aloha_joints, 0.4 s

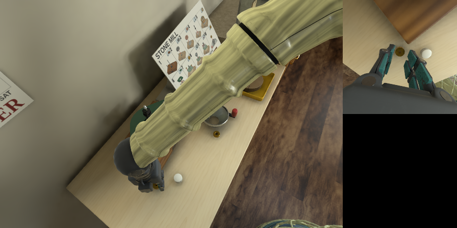R joints 131 -4 37 93 -33 -49 103, 726 127 56, 0 -1 -100, -77 -64 1, 35. Torso joints 575. Camera 526 183 675, 41 -41 -82, -80 -58 -12
[2.293, -0.078, 0.643, 1.618, -0.584, -0.856, 1.796, 0.31, 0.575]

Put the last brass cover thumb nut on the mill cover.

[2.276, -0.078, 0.640, 1.614, -0.595, -0.847, 1.779, 0.31, 0.575]
